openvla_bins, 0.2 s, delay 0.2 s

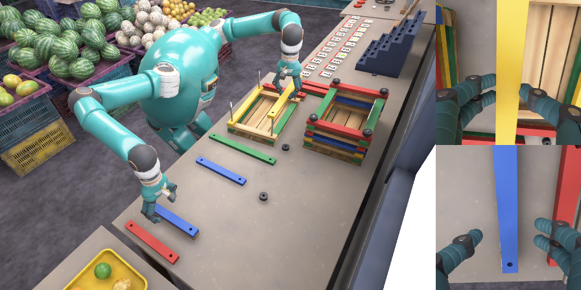R -172 201 857, 9 72 69, -56 61 -56, 62, tips 0 -40 145, 12 39 146, -12 39 146. L 273 -207 1074, 9 71 69, -85 -31 43, 22, tips 0 20 145, 12 -20 146, -12 -20 146. Base. Camera 1585, -10 -71 -69

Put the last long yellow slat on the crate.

128 128 128 128 128 128 125 128 128 128 128 128 128 128 128 128 128 130 130 128 128 128 14 128 129 129 128 128 128 128 128 128 128 128 128
